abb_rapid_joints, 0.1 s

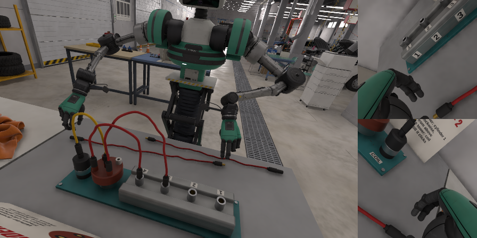R joints 19 70 -38 99 45 -41 23, 482 -395 85, 3 -14 -99, 99 15 1, 32, tips 14 23 124, 24 71 125, 6 70 125, -10 41 66, -21 39 59. L joints 23 65 -58 126 12 -73 71, 384 253 80, -2 17 -99, -99 -13 0, 32, tips 15 -23 124, 24 -70 126, 6 -71 125, -10 -40 66, -21 -39 59. Torso joints 361. Base. Camera 989 176 523, -86 -19 -48, -28 95 11
T_ROB_R: MoveAbsJ [19.0,69.9,-38.4,99.0,44.9,-41.0,23.3], vmax, fine, tool0;
T_ROB_R: g_MoveTo 32.3;
T_ROB_R: Set_thumb [14.5,23.2,124.0];
T_ROB_R: Set_index [24.2,70.6,125.0];
T_ROB_R: Set_middle [6.1,70.3,125.0];
T_ROB_R: Set_ring [-10.0,40.7,66.2];
T_ROB_R: Set_little [-21.1,38.8,59.3];
T_ROB_L: MoveAbsJ [23.2,64.7,-57.5,125.6,11.8,-73.3,70.5], vmax, fine, tool0;
T_ROB_L: g_MoveTo 32.2;
T_ROB_L: Set_thumb [15.3,-23.3,124.3];
T_ROB_L: Set_index [24.1,-70.1,125.8];
T_ROB_L: Set_middle [6.2,-70.7,125.4];
T_ROB_L: Set_ring [-9.8,-40.3,66.1];
T_ROB_L: Set_little [-21.0,-39.4,59.3];
Set_torso [360.9];
Set_base [0.0,0.0,0.0];

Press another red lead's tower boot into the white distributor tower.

T_ROB_R: MoveAbsJ [18.5,68.9,-38.9,98.0,43.3,-40.6,23.6], vmax, fine, tool0;
T_ROB_R: g_MoveTo 32.2;
T_ROB_R: Set_thumb [14.4,23.8,123.9];
T_ROB_R: Set_index [24.2,70.0,125.2];
T_ROB_R: Set_middle [5.4,69.8,125.2];
T_ROB_R: Set_ring [-10.0,40.7,66.3];
T_ROB_R: Set_little [-20.7,38.6,59.0];
T_ROB_L: MoveAbsJ [22.9,64.4,-57.7,125.1,11.2,-72.9,70.8], vmax, fine, tool0;
T_ROB_L: g_MoveTo 31.9;
T_ROB_L: Set_thumb [14.6,-23.0,125.0];
T_ROB_L: Set_index [24.0,-70.2,125.8];
T_ROB_L: Set_middle [6.2,-70.8,125.4];
T_ROB_L: Set_ring [-9.9,-40.5,65.6];
T_ROB_L: Set_little [-20.7,-39.4,59.3];
